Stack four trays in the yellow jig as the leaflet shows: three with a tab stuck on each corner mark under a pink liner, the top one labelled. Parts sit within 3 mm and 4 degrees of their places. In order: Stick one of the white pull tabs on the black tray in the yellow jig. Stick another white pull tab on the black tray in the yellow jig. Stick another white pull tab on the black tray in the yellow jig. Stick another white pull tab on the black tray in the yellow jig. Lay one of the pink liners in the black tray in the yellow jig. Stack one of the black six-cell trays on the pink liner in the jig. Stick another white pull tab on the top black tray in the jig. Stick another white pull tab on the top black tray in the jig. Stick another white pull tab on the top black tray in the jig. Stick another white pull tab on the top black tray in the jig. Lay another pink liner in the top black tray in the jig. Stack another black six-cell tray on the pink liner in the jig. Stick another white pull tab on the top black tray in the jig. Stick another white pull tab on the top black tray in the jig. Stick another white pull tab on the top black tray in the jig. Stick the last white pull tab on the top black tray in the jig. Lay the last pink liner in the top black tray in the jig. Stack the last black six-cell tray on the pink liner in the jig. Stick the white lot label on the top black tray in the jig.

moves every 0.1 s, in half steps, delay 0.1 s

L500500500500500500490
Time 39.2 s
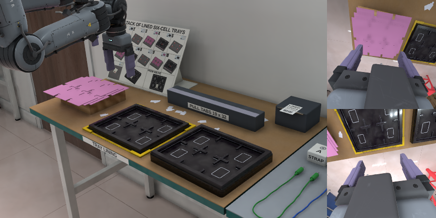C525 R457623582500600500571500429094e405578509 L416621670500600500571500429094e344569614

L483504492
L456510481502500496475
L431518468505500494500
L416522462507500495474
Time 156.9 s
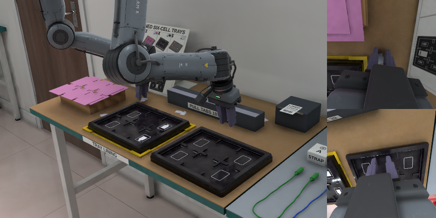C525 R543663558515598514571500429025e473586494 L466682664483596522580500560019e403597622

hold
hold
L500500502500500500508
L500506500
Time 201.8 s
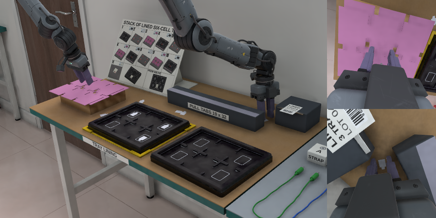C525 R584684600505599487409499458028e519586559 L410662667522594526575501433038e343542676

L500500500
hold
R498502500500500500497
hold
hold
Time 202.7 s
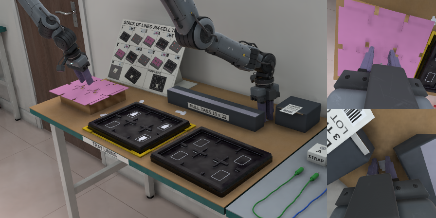C525 R585685600506599487409500458021e519586559 L410662667522594526575501433038e343542676

hold
R498502500500500500497
hold
hold
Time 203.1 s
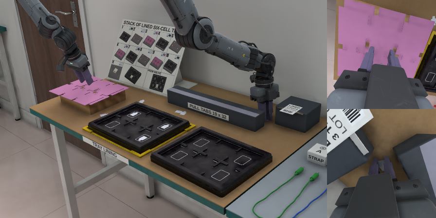C525 R584685600506599487409500458016e519586559 L410662667522594526575501433038e343542676

hold
R500496500
R502490500500500500511e498504486
R502476498e494508479
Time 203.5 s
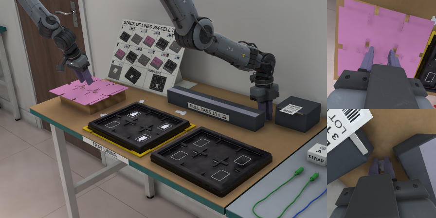C525 R584684600506599487409500458015e518587558 L410662667522594526575501433038e343542676

R502468498
R498480500
hold
hold
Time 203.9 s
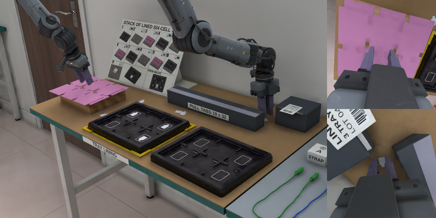C525 R584679600506599487409500458027e517588555 L410662667522594526575501433038e343542676

hold
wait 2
R502516500
R504532500
R502528502
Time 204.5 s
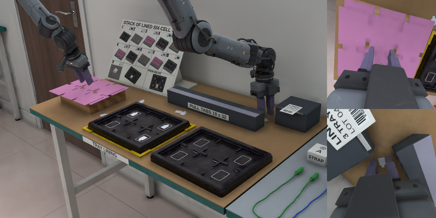C525 R585682600506599487409500458027e519587557 L410662667522594526575501433038e343542676

R502514502
R500506500
hold
hold
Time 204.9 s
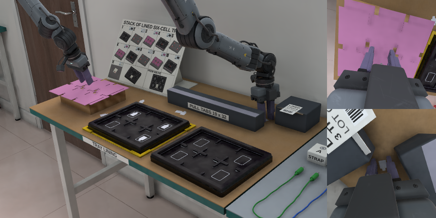C525 R585685600506599488409500458027e520586559 L410662667522594526575501433038e343542676

R498502500500500500497
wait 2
R498502500500500500496
hold
R500502500500500500497
hold
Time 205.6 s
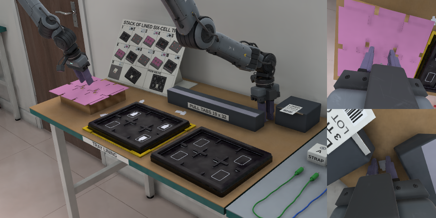C525 R585685600506599487409500458021e520586559 L410662667522594526575501433038e343542676

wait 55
R500502500500500500497
hold
hold
hold
R500502500500500500496
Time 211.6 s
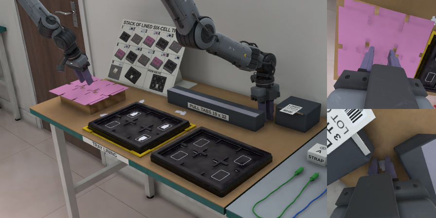C525 R585685600506599488409500458019e520586559 L410662667522594526575501433038e343542676

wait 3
R500502500500500500496
R500502498500500500509
hold
hold
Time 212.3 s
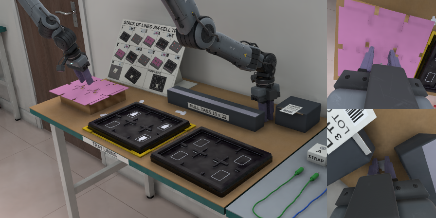C525 R585685600506599488409500458018e520586558 L410662667522594526575501433038e343542676

R498504500498500500510
R498508500498500500491
R502510502500500498497
R500514500
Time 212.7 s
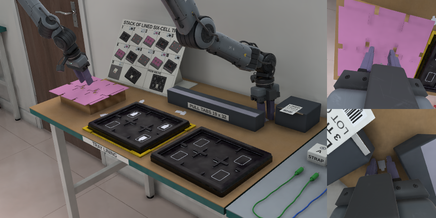C525 R585685600506599487409500458027e520586559 L410662667522594526575501433038e343542676

hold
R498514500500500500500
hold
R500502500500500500497
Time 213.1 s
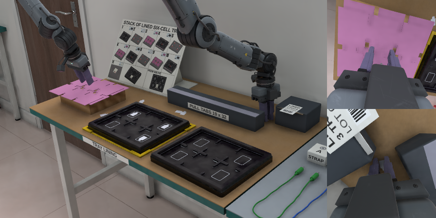C525 R585685600505599487409499458024e520586559 L410662667522594526575501433038e343542676

R502500502500500500497
hold
hold
hold
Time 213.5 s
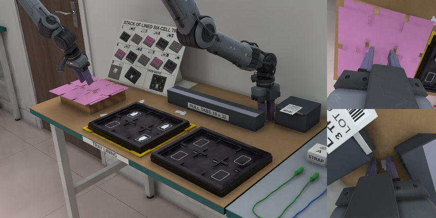C525 R585685600505599488410499457019e520586559 L410662667522594526575501433038e343542676

R500502500500500500497
R500500500
R500496500
R498490500500500498506
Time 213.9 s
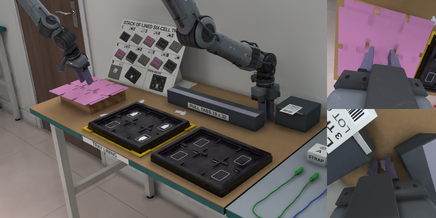C525 R585684600505599488409500458021e520586559 L410662667522594526575501433038e343542676

R496482496
R491482493
R494492495
R498502500
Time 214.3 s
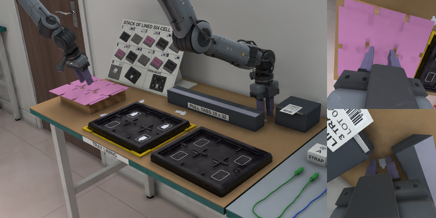C525 R584681599506599488410501457027e516588555 L410662667522594526575501433038e343542676

hold
hold
hold
R500508502498502500500
R500516502498504502500
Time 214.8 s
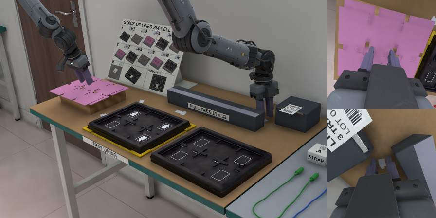C525 R584682599506599488409500458027e517588556 L410662667522594526575501433038e343542676

R502516502
R500512500
hold
hold
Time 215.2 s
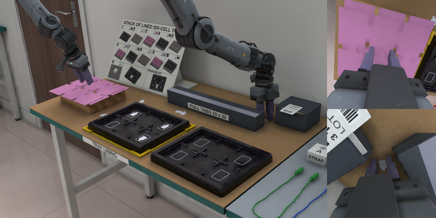C525 R584685600505599487409499459027e519586559 L410662667522594526575501433038e343542676

R498502500500500500497
hold
hold
hold
R498502500500500500497
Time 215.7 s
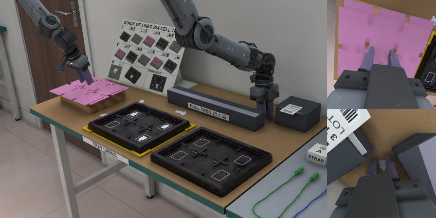C525 R584685600506599487409500459024e519586558 L410662667522594526575501433038e343542676

hold
R498502500500500500497
hold
hold
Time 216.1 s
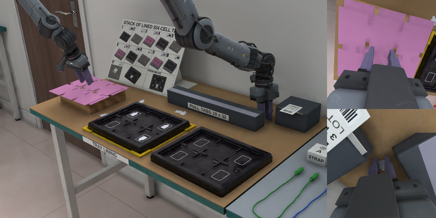C525 R584685600506599487409500459019e519586558 L410662667522594526575501433038e343542676

hold
R500504498500500500497
hold
R502504500
R502504500
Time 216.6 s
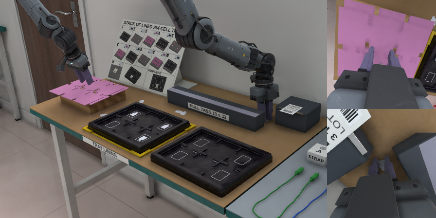C525 R584685600506599487409500459019e519586559 L410662667522594526575501433038e343542676

R504504500
R504504500
hold
hold
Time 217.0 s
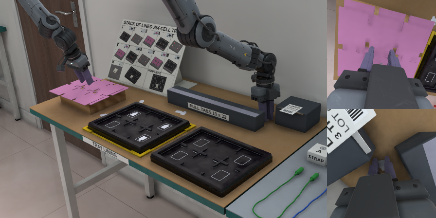C525 R585685601506599487409500459019e520585560 L410662667522594526575501433038e343542676

hold
R498504500487500494496
R498502500475500489509
R494504501471500487500
R494502497471500487500
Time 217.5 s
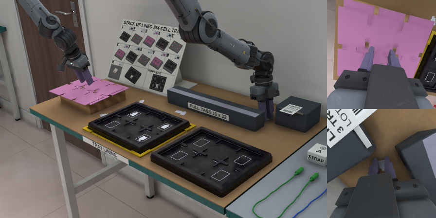C525 R585684601511596476409500459019e523581566 L410662667522594526575501434038e343542676

R497504494481500492500
R499502494
R499494494
R499478494
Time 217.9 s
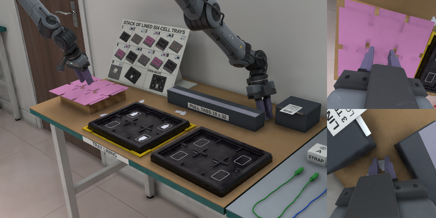C525 R585684601515593466409500459019e525577571 L410662667522594526575501433038e343542676

R498450500500498500500
R494428499500496500500
R486422498498494500500
R478428500498492500500
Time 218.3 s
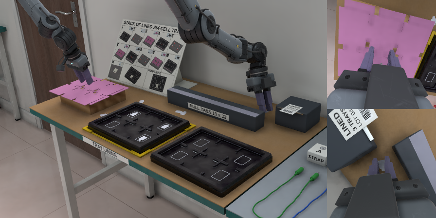C525 R584672601516593466410500457019e520586559 L410662667522594526575501433038e343542676

R462446502500486500500
R443468502500478502500
R423486502500472502500
R413496502502468502500
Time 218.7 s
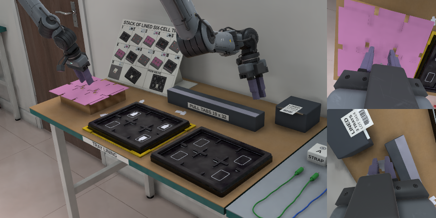C525 R574661601520593469416500446019e517590545 L410662667522594526575501433038e343542676

R407500502502464502500
R407502502500464502500
R407502504500464502500
R409500504502464502500
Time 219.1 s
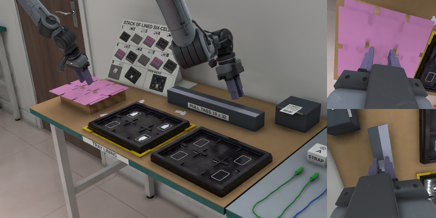C525 R554661602527593476434500425019e514592533 L410662667522594526575501433038e343542676

R409500502502464502500
R409502502502464502500
R409504502500466502500
R409506504500466502500
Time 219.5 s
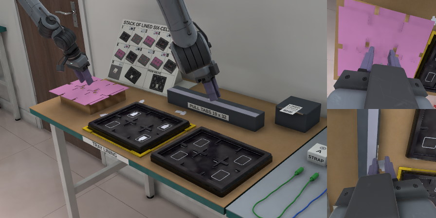C525 R533661603531594485457500410019e515591526 L410662667522594526575501433038e343542676

R411508504502464502500
R409510502502464504500
R407510502500464504500
R407510506500464502500
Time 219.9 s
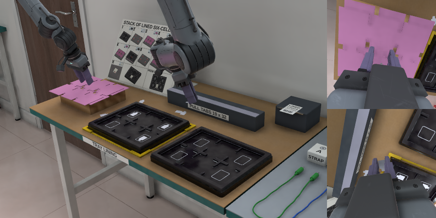C525 R513663604532594494483500401019e516591525 L410662667522594526575501433038e343542676

R409510506500466502500
R407508504500464504500
R407508502500464504500
R407510502500464502500
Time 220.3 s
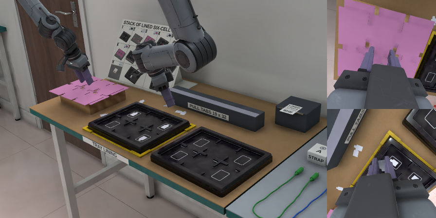C525 R493665605531595503511500401019e516591530 L410662667522594526575501433038e343542676

R407510504500464502500
R407510504500464502500
R407508504500464504500
R407508504500464504500
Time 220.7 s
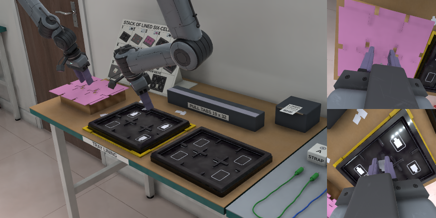C525 R472668606528595511538500407019e513592538 L410662667522594526575501434038e343542676

R409510502498464502500
R411510502498466502500
R419516503500470502500e465506522
R431522502500474502500e466504516
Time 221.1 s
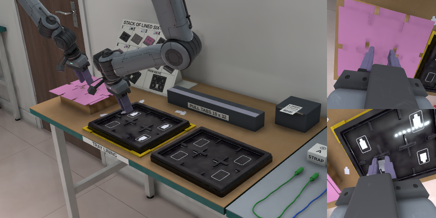C525 R452670607523596517561500421019e505594545 L410662667522594526575501434038e343542676

R453528503498480502500e469504507
R472530501498488502500e474504499
R488518499
hold
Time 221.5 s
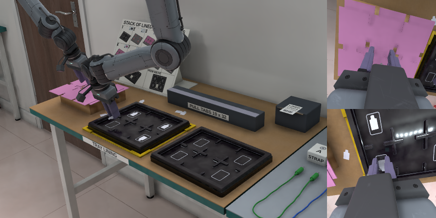C525 R443676608520596519570499429019e499595546 L410662667522594526575501434038e343542676

hold
hold
R500514498500500500507
R500526498
